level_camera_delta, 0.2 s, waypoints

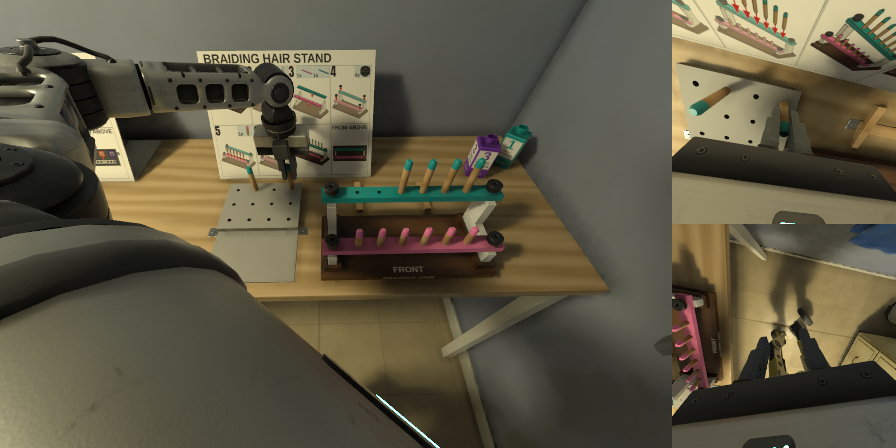R 334 261 32, 0 100 0, 42 0 -91, 42. L -115 423 478, 0 100 0, 100 0 2, 12. Base. Head 37 53. Camera 492, 0 79 61, 100 0 0

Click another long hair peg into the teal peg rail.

R500500500 L512463492500500500488 B500500500
